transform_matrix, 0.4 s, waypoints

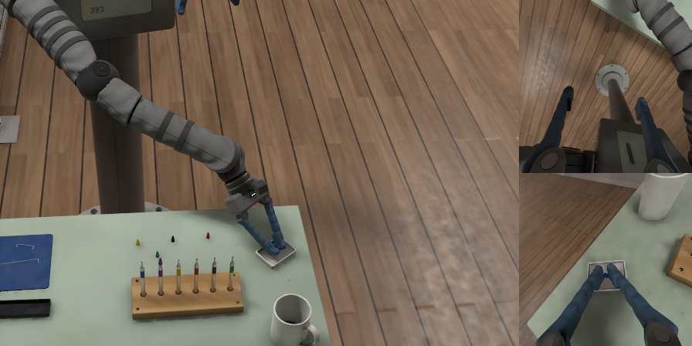R 740 207 23, 65 33 -68, 44 -90 0, 7. L 291 177 418, 0 0 -100, 6 -100 0, 124. Camera 1760 -350 1347, -66 32 -68, 37 93 8
right matrix: 0.613 0.443 0.654 0.740 0.301 -0.897 0.325 0.207 0.730 -0.003 -0.683 0.023; gripper: 0.007
left matrix: 0.998 0.057 -0.001 0.291 0.057 -0.998 -0.001 0.177 -0.001 0.001 -1.000 0.418; gripper: 0.124

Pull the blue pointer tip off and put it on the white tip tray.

right matrix: 0.614 0.443 0.654 0.740 0.300 -0.897 0.325 0.207 0.730 -0.003 -0.683 0.023; gripper: 0.018
